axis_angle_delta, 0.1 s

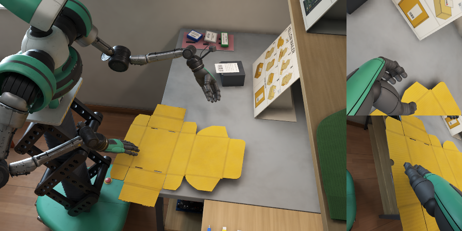R 257 -139 822, -6 -9 -99, 68 73 -10, 29, tips 55 104 74, 27 143 97, 5 152 104, -17 144 97, -40 121 88. L 639 179 936, 33 -84 -42, -46 -54 71, 54, tips 15 -12 125, 21 -81 125, 4 -81 125, -13 -82 122, -28 -83 109. Base. Camera 646 -1051 2000, -11 71 -70, 99 14 -1

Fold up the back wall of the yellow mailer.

right position: -2.9 -0.5 -0.8; rotation: -0.41 0.16 0.90 3.1; gripper: 2.9; thumb: 0.0 0.0 0.0; index: 0.0 0.0 0.0; middle: 0.0 0.2 -0.2; ring: 0.0 0.1 0.0; little: 0.0 0.2 -0.3
left position: 1.8 -1.1 -1.7; rotation: -0.56 0.33 0.76 13.7; thumb: 0.0 0.0 0.0; index: 0.0 0.0 0.0; middle: 0.0 0.0 0.0; ring: 0.0 0.0 0.0; little: 0.0 0.0 0.0
base: 0.0 0.0 0.0
